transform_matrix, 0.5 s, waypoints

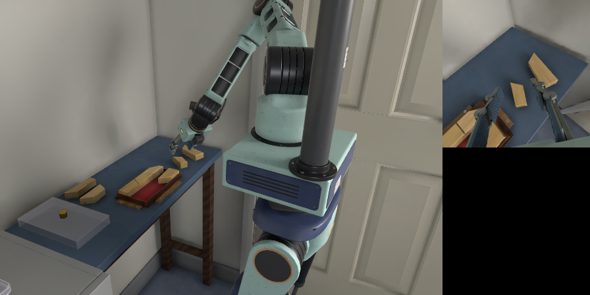R 487 -222 80, 59 -32 -74, -47 -88 0, 61. Base. Camera -212 723 625, 44 -79 -42, -87 -50 2
matrix: 0.654 -0.468 0.595 0.487 -0.343 -0.884 -0.318 -0.222 0.674 0.004 -0.739 0.080; gripper: 0.061
base: 0.000 0.000 0.000

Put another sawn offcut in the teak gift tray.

matrix: 0.651 -0.467 0.598 0.494 -0.340 -0.884 -0.321 -0.223 0.678 0.006 -0.735 0.040; gripper: 0.045
